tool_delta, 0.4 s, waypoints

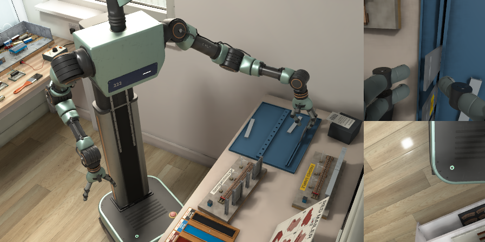R -445 1469 1273, 0 100 0, 81 0 58, 126, tips 0 -75 146, 12 74 147, -12 74 147. L 517 1237 1442, 21 97 -12, -83 24 49, 30, tips 0 24 146, 12 -23 147, -12 -23 147. Base. Camera 2139, -3 64 77, 100 4 0

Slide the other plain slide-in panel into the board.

R500500500 L500511534499499499501t500500500i500499500m500499500 B500500500
